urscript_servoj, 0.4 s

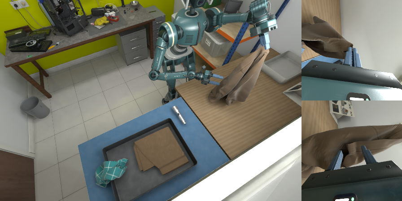R joints 22 33 -45 117 8 -19 121, 498 -14 201, 72 69 -1, 1 1 100, 58. L joints 113 16 -69 75 64 -96 -46, 593 64 523, 74 -1 -67, 66 -17 73, 2. Torso joints 406. Base. Camera 910 -745 1021, -50 21 -84, 44 90 -4
servoj([0.3845, 0.5786, -0.7871, 2.0411, 0.1438, -0.3315, 2.1074]) # right
rq_move(120) # right
servoj([1.9691, 0.2797, -1.2033, 1.3177, 1.1132, -1.6682, -0.8086]) # left
rq_move(249) # left
set_torso([0.406])
set_base([0.000, 0.000, 0.0000])

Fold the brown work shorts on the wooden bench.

servoj([0.4419, 0.5122, -0.8193, 1.9583, 0.1420, -0.3305, 2.0976]) # right
servoj([1.9702, 0.2803, -1.2025, 1.3192, 1.1126, -1.6677, -0.8094]) # left
rq_move(255) # left
